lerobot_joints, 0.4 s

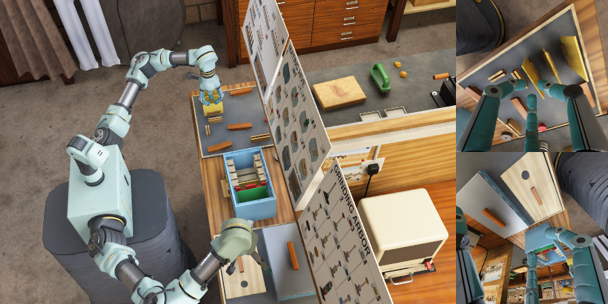R joints 129 56 -98 83 -100 122 54, 484 -320 230, 13 34 -93, -50 84 23, 101, tips 0 -109 130, 29 16 146, -29 17 147. L joints 115 62 -96 89 -125 132 70, 474 419 101, 0 -4 -100, 0 100 -4, 22, tips 0 19 146, 17 -10 147, -16 -9 146. Torso joints 234. Base. Camera 414 -936 1527, 5 60 -80, 98 -16 -7
{"right_j1.pos": 128.5, "right_j2.pos": 55.7, "right_j3.pos": -97.7, "right_j4.pos": 83.4, "right_j5.pos": -99.6, "right_j6.pos": 122.2, "right_j7.pos": 53.9, "right_grip.pos": 71, "right_thumb_x.pos": 0.0, "right_thumb_y.pos": -109.4, "right_thumb_z.pos": 130.1, "right_index_x.pos": 29.0, "right_index_y.pos": 16.4, "right_index_z.pos": 146.3, "right_middle_x.pos": -28.7, "right_middle_y.pos": 16.6, "right_middle_z.pos": 146.8, "left_j1.pos": 114.7, "left_j2.pos": 62.2, "left_j3.pos": -96.3, "left_j4.pos": 89.1, "left_j5.pos": -124.9, "left_j6.pos": 131.7, "left_j7.pos": 70.2, "left_grip.pos": 15, "left_thumb_x.pos": 0.0, "left_thumb_y.pos": 19.1, "left_thumb_z.pos": 146.4, "left_index_x.pos": 16.6, "left_index_y.pos": -9.6, "left_index_z.pos": 146.8, "left_middle_x.pos": -16.1, "left_middle_y.pos": -9.4, "left_middle_z.pos": 146.5, "t1.pos": 234.1, "forward.pos": 0.0, "left.pos": 0.0, "turn_left.pos": 0.0}

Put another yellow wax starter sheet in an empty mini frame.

{"right_j1.pos": 128.5, "right_j2.pos": 55.7, "right_j3.pos": -97.7, "right_j4.pos": 83.4, "right_j5.pos": -99.6, "right_j6.pos": 122.2, "right_j7.pos": 53.9, "right_grip.pos": 72, "right_thumb_x.pos": 0.0, "right_thumb_y.pos": -109.9, "right_thumb_z.pos": 130.5, "right_index_x.pos": 29.1, "right_index_y.pos": 16.6, "right_index_z.pos": 146.3, "right_middle_x.pos": -28.2, "right_middle_y.pos": 16.4, "right_middle_z.pos": 146.6, "left_j1.pos": 113.7, "left_j2.pos": 62.5, "left_j3.pos": -95.8, "left_j4.pos": 90.1, "left_j5.pos": -125.0, "left_j6.pos": 130.7, "left_j7.pos": 71.4, "left_grip.pos": 16, "left_thumb_x.pos": 0.0, "left_thumb_y.pos": 19.2, "left_thumb_z.pos": 146.4, "left_index_x.pos": 16.7, "left_index_y.pos": -9.7, "left_index_z.pos": 146.8, "left_middle_x.pos": -16.1, "left_middle_y.pos": -9.5, "left_middle_z.pos": 146.4, "t1.pos": 234.1, "forward.pos": 0.0, "left.pos": 0.0, "turn_left.pos": 0.0}
